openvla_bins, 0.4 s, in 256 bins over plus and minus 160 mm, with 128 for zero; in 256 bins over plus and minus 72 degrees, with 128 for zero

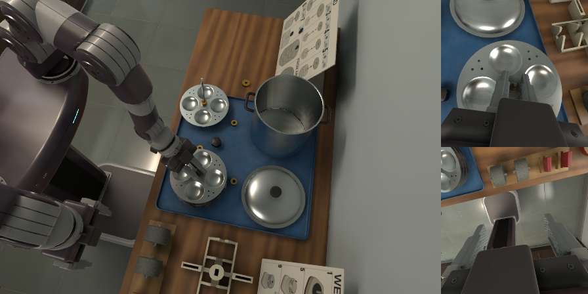R -263 186 606, 0 39 92, -24 90 -37, 94. L -66 84 905, 57 63 53, -56 77 -31, 20. Base. Camera 971, 0 -39 -92

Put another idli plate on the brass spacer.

128 128 128 128 128 128 255 128 103 75 128 127 127 0 128 128 128
